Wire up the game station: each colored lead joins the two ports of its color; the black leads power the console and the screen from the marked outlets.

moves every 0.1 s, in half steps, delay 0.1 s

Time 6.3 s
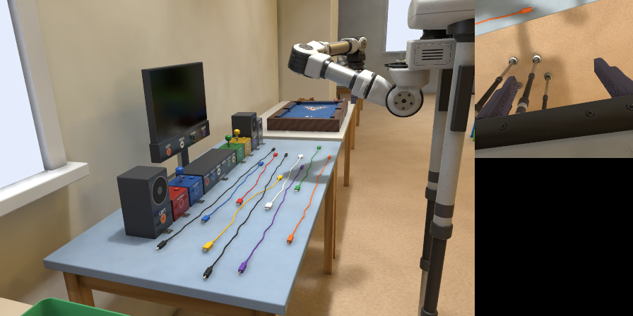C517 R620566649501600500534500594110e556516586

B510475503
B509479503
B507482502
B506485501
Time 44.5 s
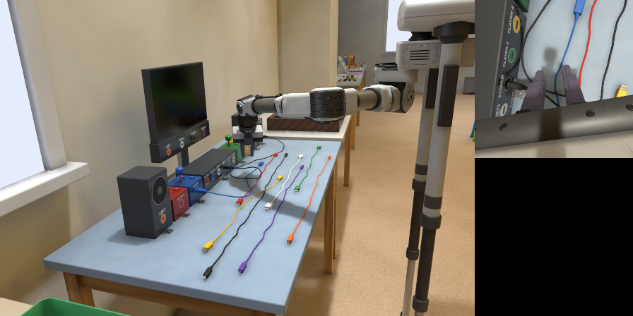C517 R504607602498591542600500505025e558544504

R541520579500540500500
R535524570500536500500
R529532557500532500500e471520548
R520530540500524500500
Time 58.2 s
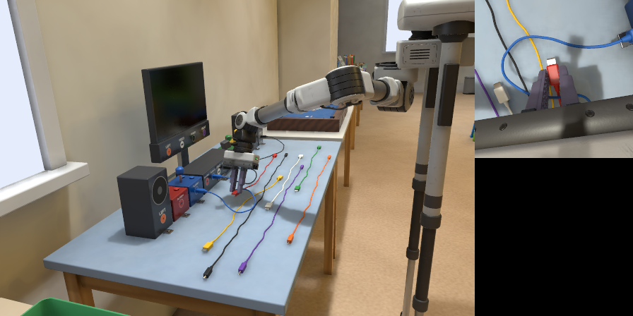C517 R492616527478591464415500553016e570531495

R473478472500540500500
R472482469499540502500
R470488468499540502500
R470492468500540500500
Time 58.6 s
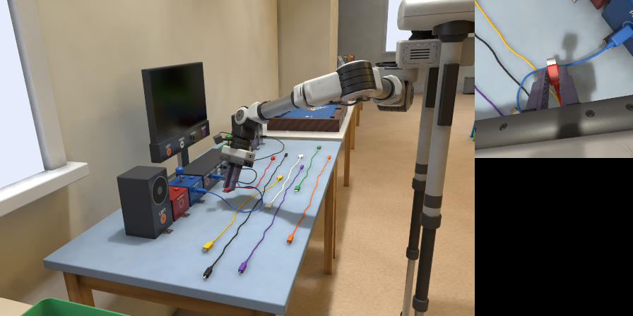C517 R486611522469591472434500575016e575528491

R469496470500540500500e519510484
R470498468500540500500e518510485
R469500467500540500500e515516486
R468502469500542500500e512518488
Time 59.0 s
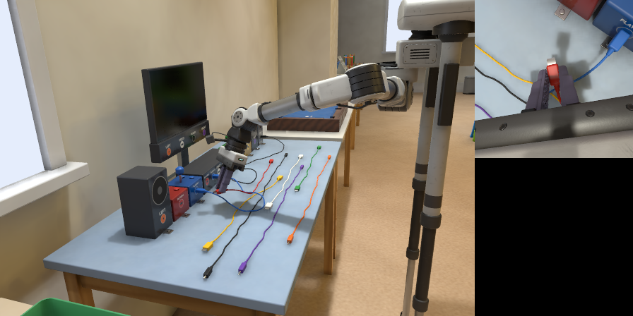C517 R480610515462591482458500591016e579530487

R466504470500542500500
R467506473500540500500
R466508475499540502500
R464510478499540502500
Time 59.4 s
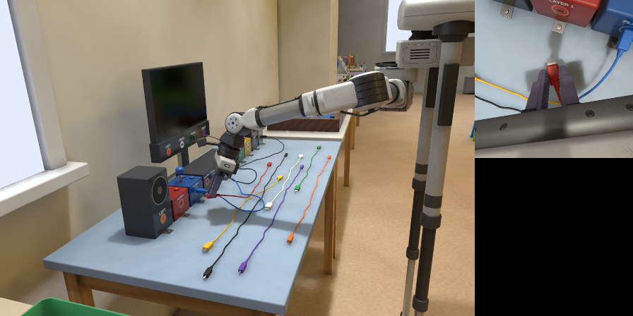C517 R473611509459591494486500599016e581535486

R461514483499542502500
R461518491500540500500
R468522499500536500500
R472520504499532502500e476530516
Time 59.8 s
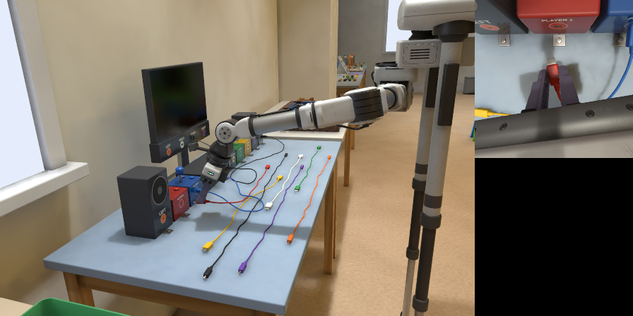C517 R466614506458591507515499599016e577545487

R481514505497524501500e477518514
R488508504498516499500e484508511
R493504503500508500500
hold
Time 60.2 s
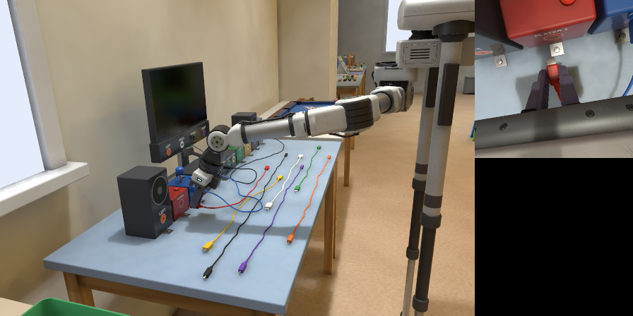C517 R461617506460591514532500595016e573549490

hold
hold
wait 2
R491500511
R481498519
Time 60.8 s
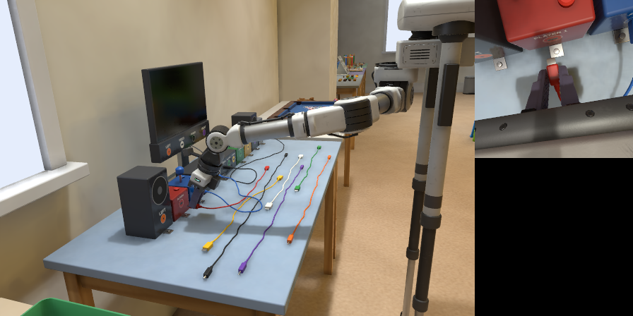C517 R461617507460591514533500594016e573549490

R476498520
R477498514
R480500509
R484500507
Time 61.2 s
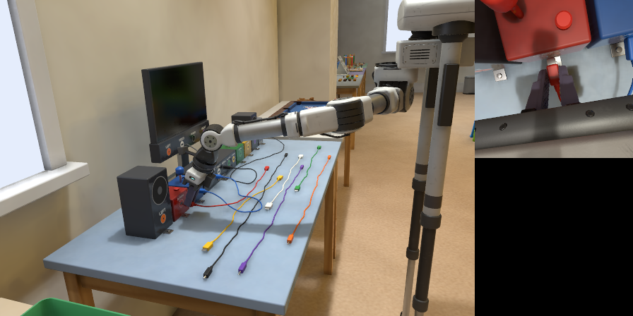C517 R456617510460591514533500594016e569550493

R484500507
R480500506500500504500
R476500509
R473500510502500508500
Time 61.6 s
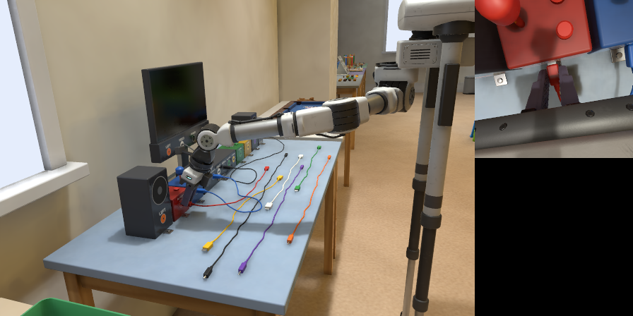C517 R454617511461591514533500594016e566551495

R477500507
R480500506
R486500503501500505500
R495500501500500504500
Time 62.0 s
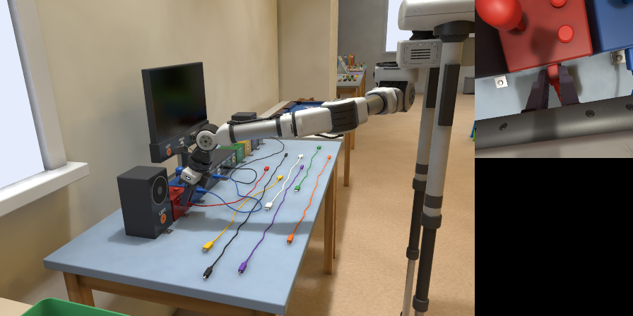C517 R454617511461591514533499594016e565552496

R500500500
R505500499499500502500
Re502492497
hold
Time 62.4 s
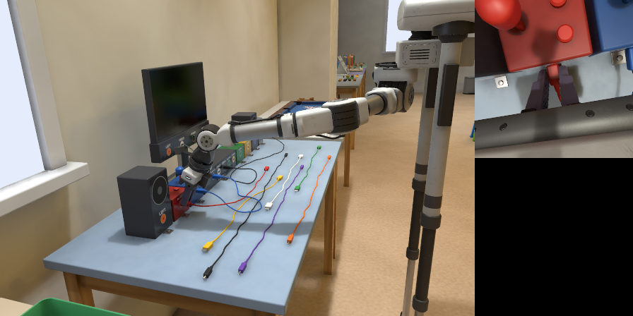C517 R454617511460590514533500594016e566551495

hold
hold
R505500499501500498512
hold
hold
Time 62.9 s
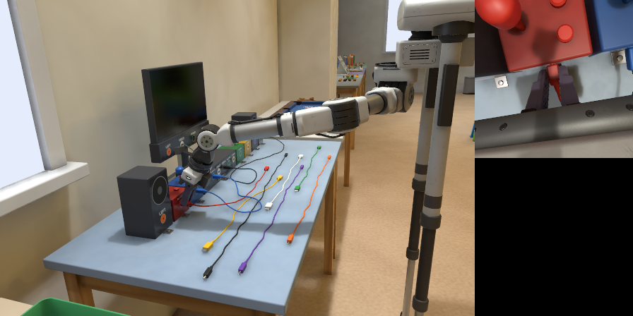C517 R454617511459590514533500594016e566550495

hold
hold
R500500500
R505492499
R514478497
